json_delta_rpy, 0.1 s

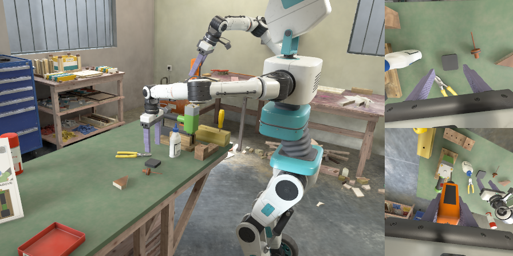R 489 96 1158, 42 7 -91, -17 99 0, 42. L 547 351 848, 0 -5 -100, -10 99 -5, 80. Base. Camera -213 1430 1429, 43 -83 -35, -88 -48 5

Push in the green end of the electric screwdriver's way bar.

{"right": {"grip": 0.25}, "left": {"position": {"x": -0.7, "y": 0.1, "z": -14.0}, "rotation": {"roll": 0.7, "pitch": 0.2, "yaw": -0.1}}}
